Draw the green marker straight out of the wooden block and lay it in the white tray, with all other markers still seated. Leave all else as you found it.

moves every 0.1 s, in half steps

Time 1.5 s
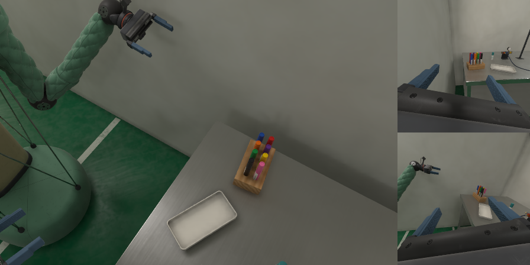C558 R416685301571507570567462436110e272751271 L479689455583507444444524421110e349774460

R499500503 L499502503
L503502498
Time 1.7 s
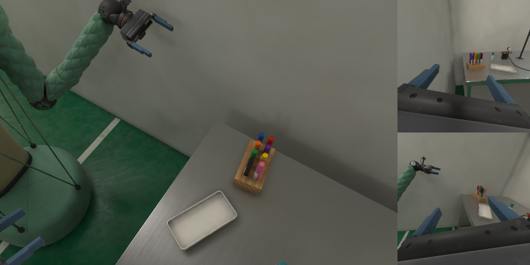C558 R416685301571507570567462436110e272751271 L479689455583507444444524421110e349774460

L510502486499498503500
L526502467500498507500
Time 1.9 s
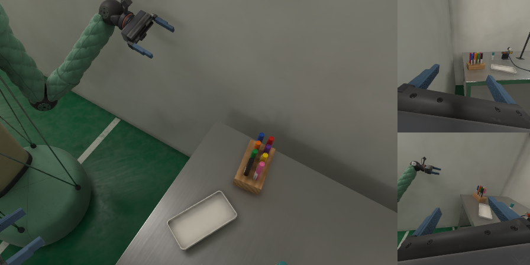C558 R416685301571507570567462436110e272751271 L481689453583508445444523420110e350774459

L541502445500496512487
L556500428503494515500
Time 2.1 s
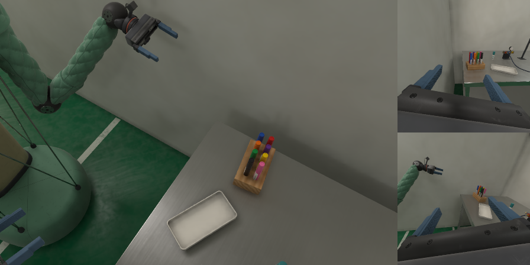C558 R416685301571507570567462436110e272751271 L486689446583512446444521420097e355774455

L564500414502492518488
L568500409503492519500
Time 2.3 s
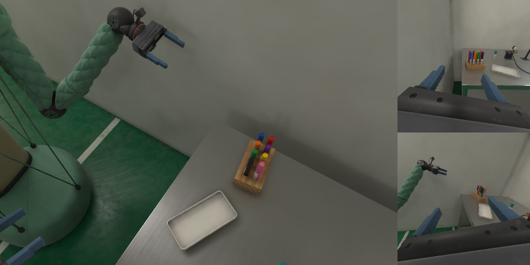C558 R416685301571507570567462436110e273751271 L493689437584518448445518418085e362773449

L568502409503492519488
L566502410503492519500
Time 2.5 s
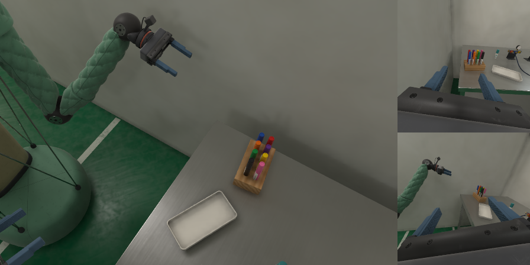C558 R416685301571507570567462436110e272751271 L500689427584524451447515417073e370771441

L567504412501492521487e575470421
L567504412500492519500e572466423
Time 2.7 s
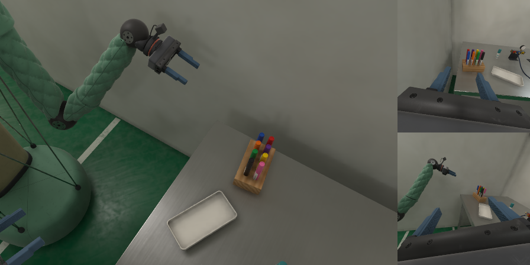C558 R416685301571507570567462436110e272751271 L507689418583531453448512415060e377768433

L568506409502490518488e566464422
L567508407502490518500e564460421
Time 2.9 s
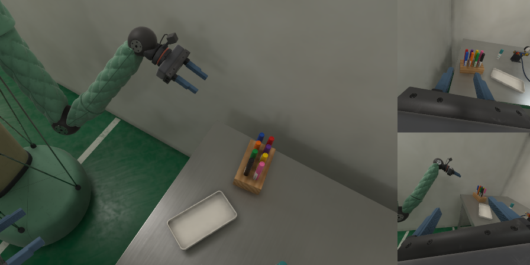C558 R416685301571507570567462436110e272751271 L514690408583536457450509414048e384764425

L568508409500490519487e560456423
L566512410500490519500e555454427
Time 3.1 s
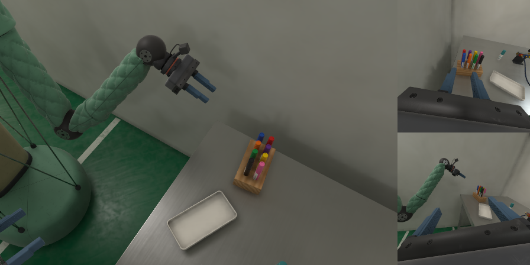C558 R416685301571507570567462436110e272751271 L521690398581542459453506412035e389761417

L566514410500490519488e551452427
L566520410500490519500e548452431
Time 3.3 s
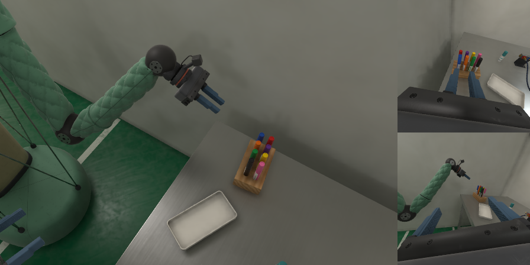C558 R416685301571507570567462436110e272751271 L528692389580547462456503410023e394756410

L567524412502490518500e544452436
L563528417501492513500e536458446
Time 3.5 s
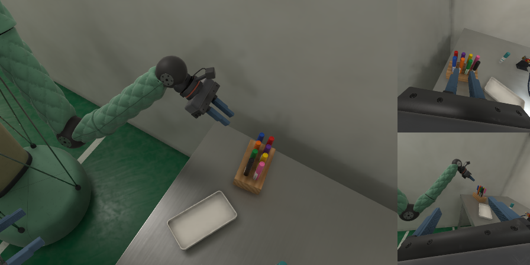C558 R416685301571507570567462436110e272751271 L535695379578553465458502409023e398752404

L556530424501494509500e528464458
L542528442e519476474
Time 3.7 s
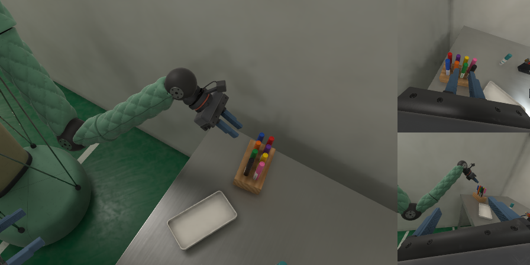C558 R416685301571507570567462436110e272751271 L541698372577555467460501408023e401748399

L527520464
L512512485
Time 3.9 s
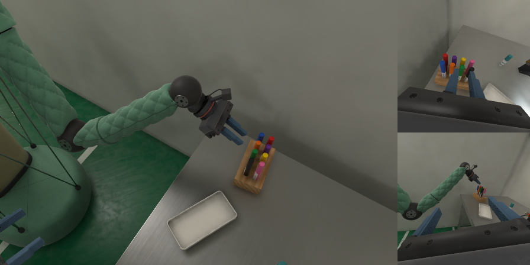C558 R416685301571507570567462436110e272751271 L543699368577555467460501408023e402747398

L505506497
hold
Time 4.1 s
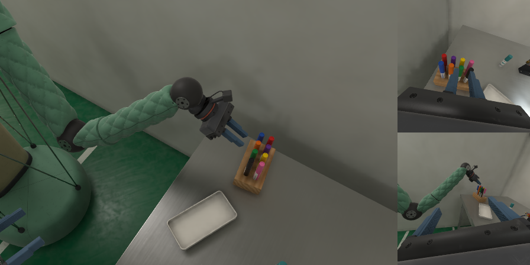C558 R416685301571507570567462436110e272751271 L544700368577555467460501408023e402746397

L499502503498500501500
hold
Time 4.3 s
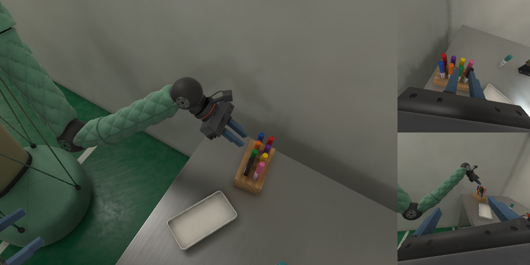C558 R416685301571507570567462436110e272751271 L544700368577555467460500408023e402746397

hold
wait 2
L497500507
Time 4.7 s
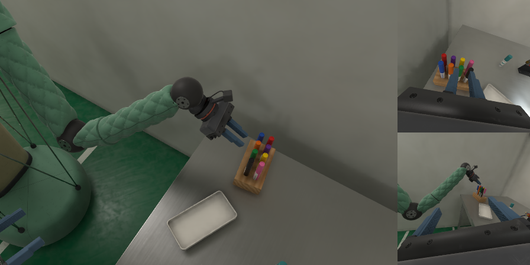C558 R416685301571507570567462436110e272751271 L544700368577555467460500408023e402746397

hold
hold
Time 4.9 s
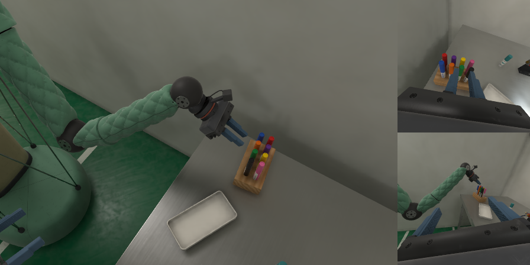C558 R416685301571507570567462436110e272751271 L543700368577555467460500408023e401746397

hold
L505508504
L511518502
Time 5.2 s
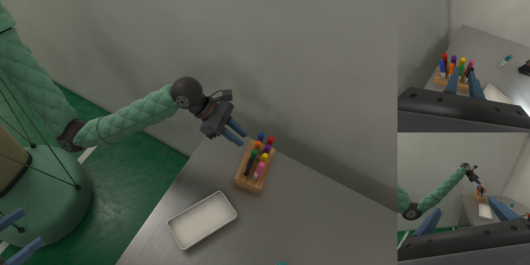C558 R416685301571507570567462436110e272751271 L544700368577555467460500408023e402746397

L517532501
L523540499500502500500e509502511
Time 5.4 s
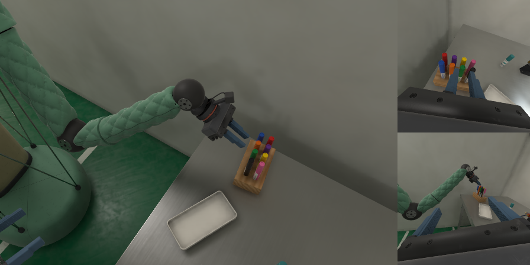C558 R416685301571507570567462436110e272751271 L545703368577555467460500408023e401747398

L524538497e510500512
L519530497e510498508
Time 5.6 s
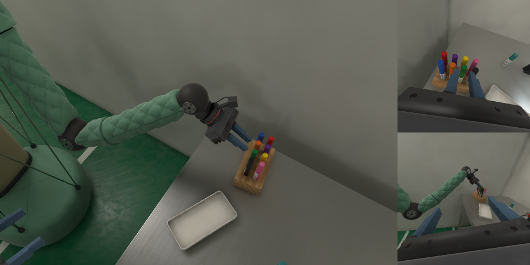C558 R416685301571507570567462436110e272751271 L548707368576555466459500409023e402747399

L516526495e508496502
L516526495
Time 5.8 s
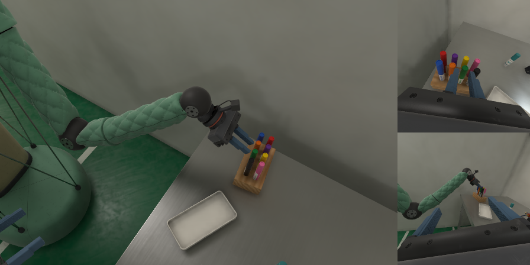C558 R416685301571507570567462436110e272751271 L550710367576555466459500409023e402747400

L516524495
L517524496
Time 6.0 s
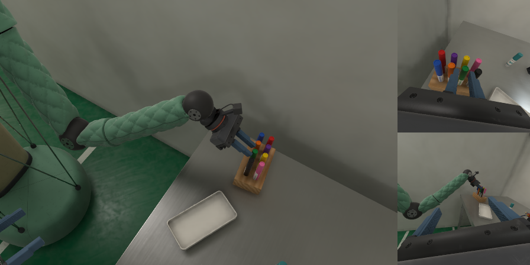C558 R416685301571507570567462436110e272751271 L552712366576555466459500409023e403747400

L514522496
L512518497
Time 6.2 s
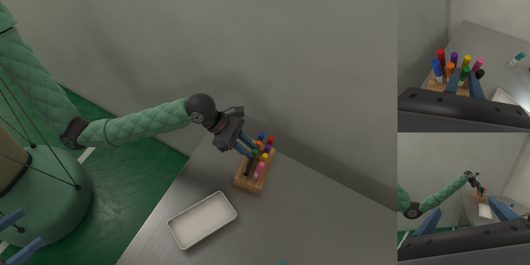C558 R416685301571507570567462436110e272751271 L554714365576555466459500409023e403747400

hold
hold
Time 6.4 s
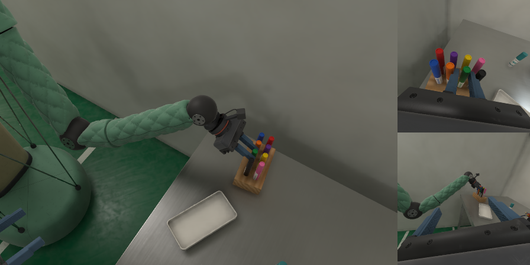C558 R416685301571507570567462436110e272751271 L554716365576555466459500409023e403747400

hold
L499500503500500500477
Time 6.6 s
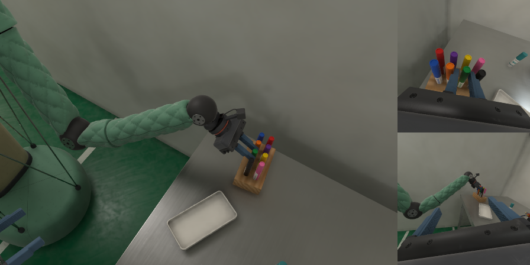C558 R416685301571507570567462436110e272751271 L554716365576555466459500409023e403747400

L499502503
hold
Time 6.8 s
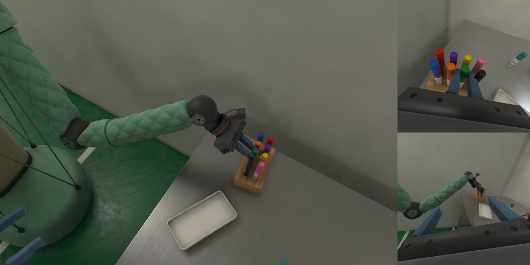C558 R416685301571507570567462436110e272751271 L554716365576555466459500409016e403747400

hold
L499496503
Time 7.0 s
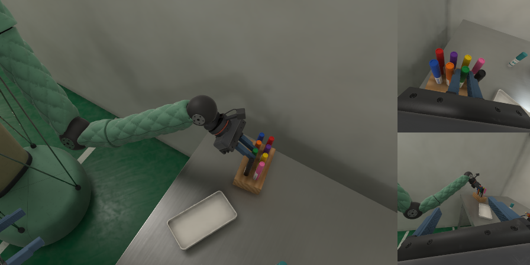C558 R416685301571507570567462436110e272751271 L554716365576555466459500409016e403747400

L499488503
L499474503e518488498
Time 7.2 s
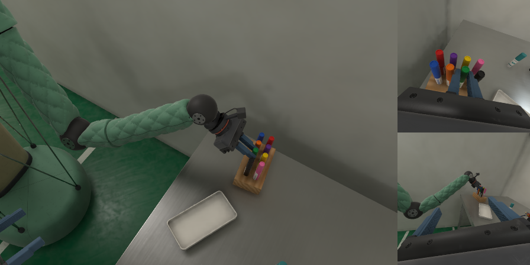C558 R416685301571507570567462436110e272751271 L554714365576555466459500409016e403747399

L499464503e521486496
L498460504e522484493
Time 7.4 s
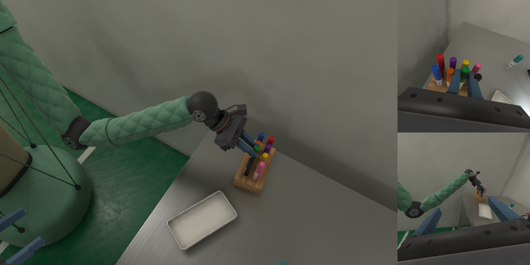C558 R416685301571507570567462436110e272751271 L554710365576555466459500409016e405746399

L499460503e522482490
L499452503e525478491
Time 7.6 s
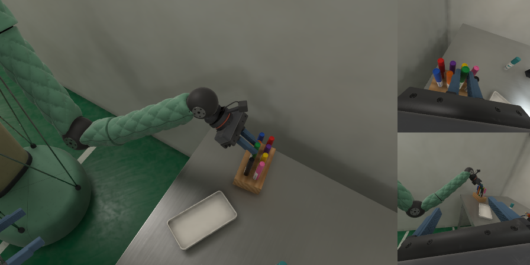C558 R416685301571507570567462436110e272751271 L554706365576555466459500409016e407744398

L499442503e530474488
L497428502e535468485
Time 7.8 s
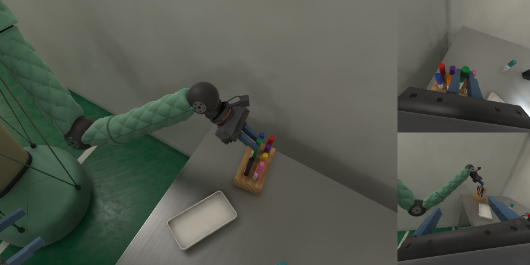C558 R416685301571507570567462436110e272751271 L554700365576555466459500409016e409742398

L498414501e543462482
L499408503e546456483
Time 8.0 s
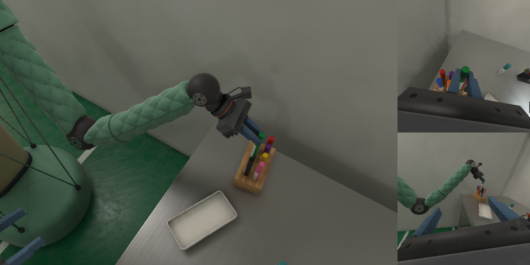C558 R416685301571507570567462436110e272751271 L554690365576555466459500409016e412739396

L499418503e542458485
L499434503e535464487
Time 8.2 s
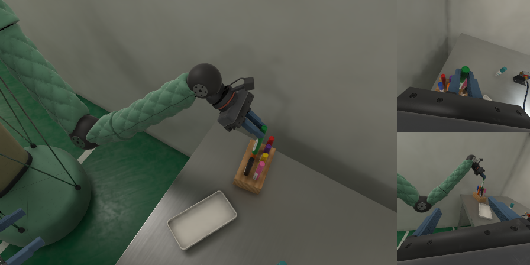C558 R416685301571507570567462436110e272751271 L554682365576555466459500409016e416735394

L499458503e525476491
L499478503
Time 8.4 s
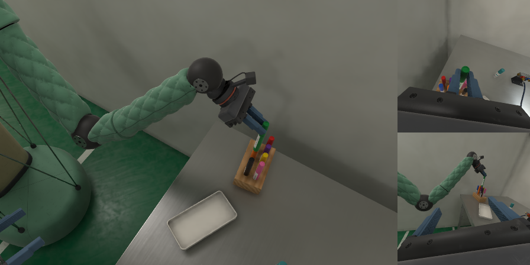C558 R416685301571507570567462436110e272751271 L554678365576555466459500409016e419733393

L499490503
hold
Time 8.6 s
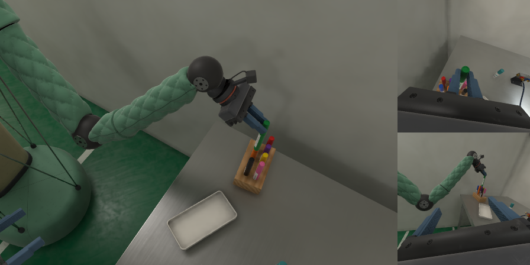C558 R416685301571507570567462436110e272751271 L554678365576555466459500409016e419732393

hold
L498502504
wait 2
L497502499503500498500
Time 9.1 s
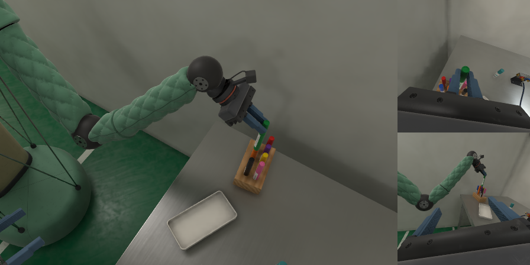C558 R416685301571507570567462436110e272751271 L554678365576555466459500409016e419732393

L492502495508502497500
L486504490517504494500
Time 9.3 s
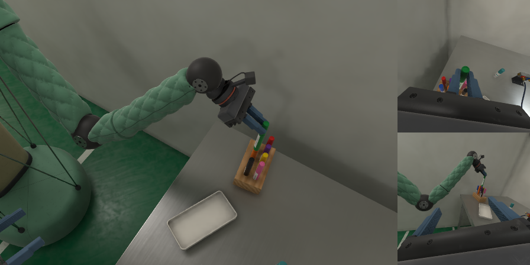C558 R416685301571507570567462436110e272751271 L554678364577555467459503409016e419733393

L481506486524508489500
L477510479530510488500e500516526
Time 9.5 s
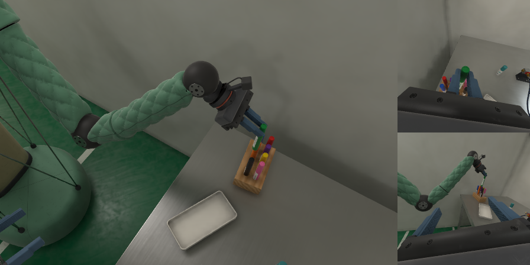C558 R416685301571507570567462436110e272751271 L552678362578555470457512411016e418734395

L476510477533512488500e504514528
L475510476536512489500e506510527
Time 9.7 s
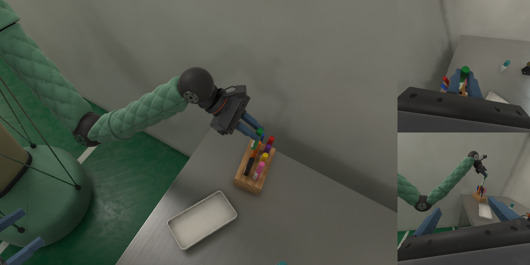C558 R416685301571507570567462436110e272751271 L550679360579555473454524414016e418736398

L472510475537512491500e507508526
L472510475538512492500e509506525
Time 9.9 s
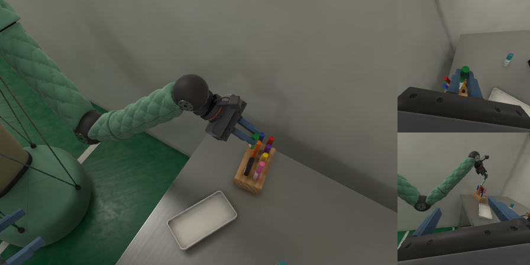C558 R416685301571507570567462436110e272751271 L547680357580556478452537420016e418738401

L472512475536512493500e512504523
L473512477537512495500e514500522
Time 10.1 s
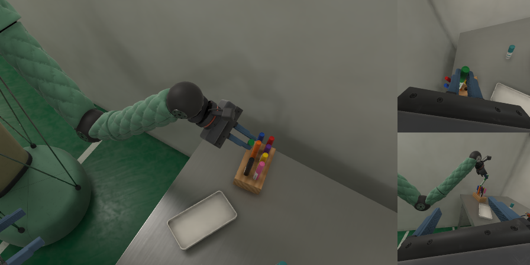C558 R416685301571507570567462436110e272751271 L544681354581556482450548428016e419739404

L472512475537512495500e515498519
L472512475537512498500e515496516
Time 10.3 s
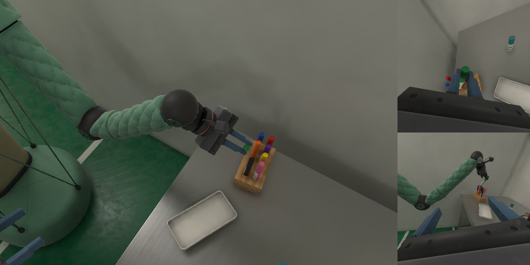C558 R416685301571507570567462436110e272751271 L541682351581557486448559438016e420739406

L472514475538512500500e517494515
L472514475538514500500e519490514
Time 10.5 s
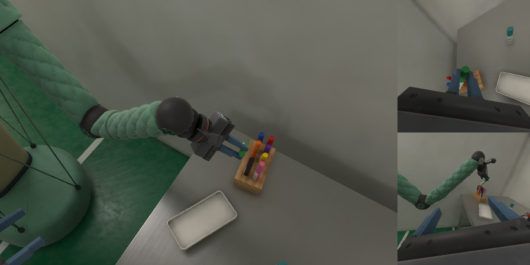C558 R416685301571507570567462436110e272751271 L539684349581558491446567448016e421739408

L473516477536514501500e519490511
L473516477535514503500e520488509
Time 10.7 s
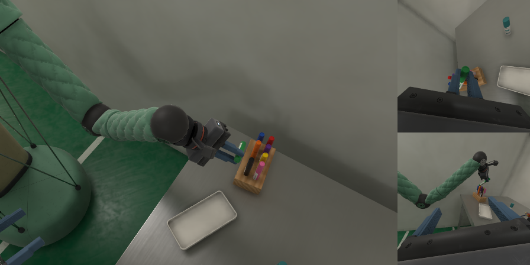C558 R416685301571507570567462436110e272751271 L536685346580559495444573461016e422739410

L473516477537514505500e522486505
L473516477537514505500e521484503
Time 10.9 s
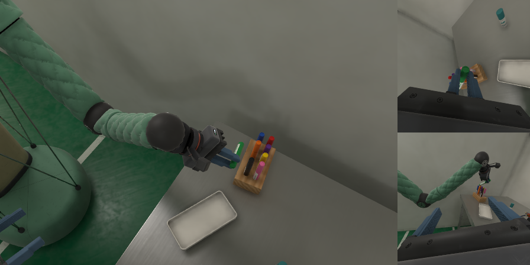C558 R416685301571507570567462436110e272751271 L533687343579561499441576473016e424738411

L473518477537514505500e520484501
L472518475536514508500e521482499
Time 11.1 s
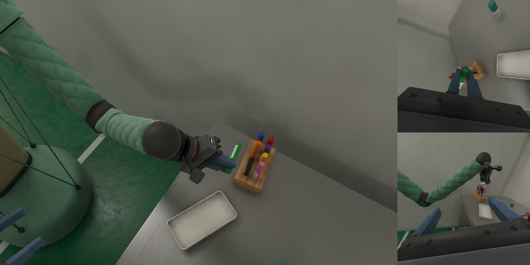C558 R416685301571507570567462436110e272751271 L531689341578562503439578486016e425737412

L472520475537516510500e522480498
L473522477535516511500e519480497
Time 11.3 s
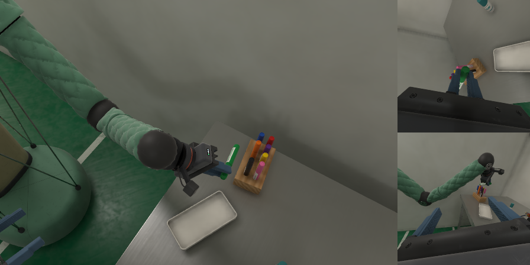C558 R416685301571507570567462436110e272751271 L528691338577564507436577500016e427736413

L473522480534516512500e517480494
L472524478533518514500e518480491
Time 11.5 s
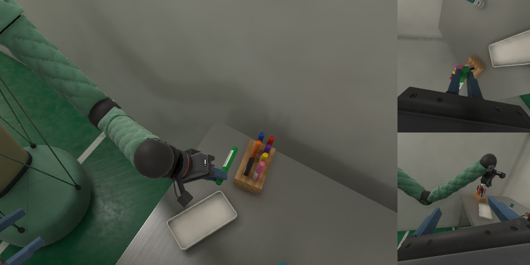C558 R416685301571507570567462436110e272751271 L525693335575566511433573513016e429734413

L473526477531518516500
L474526478531518516500
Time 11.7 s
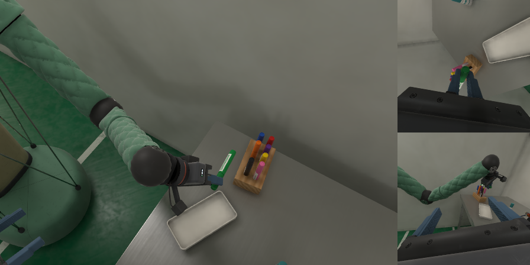C558 R416685301571507570567462436110e272751271 L522696333572568514431568526016e430733412

L474528478531518516500
L474528478530518517500
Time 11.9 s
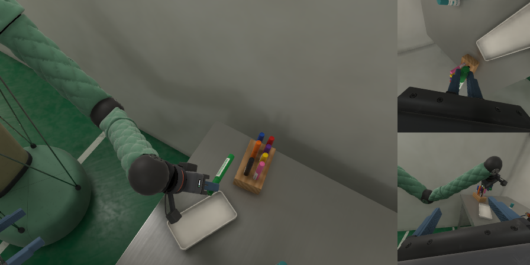C558 R416685301571507570567462436110e272751271 L520699330569570517430560538016e431732412

L474528478529520519500
L473532480527522520500
